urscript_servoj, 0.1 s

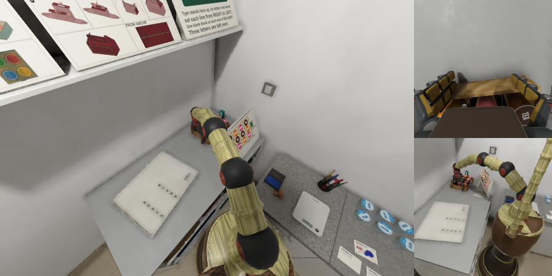R joints 1 60 18 44 0 58 -114, 827 -9 842, -1 0 -100, 92 39 -1, 132. Torso joints 263. Base. Camera 55 169 1751, 62 -21 -76, -32 -95 0
servoj([0.0149, 1.0488, 0.3149, 0.7722, 0.0029, 1.0058, -1.9931])
rq_move(0)
set_torso([0.263])
set_base([0.000, 0.000, 0.0000])

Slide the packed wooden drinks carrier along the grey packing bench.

servoj([0.0380, 1.0877, 0.2885, 0.7315, 0.0023, 1.0312, -2.0089])
set_base([0.000, 0.000, 0.0002])
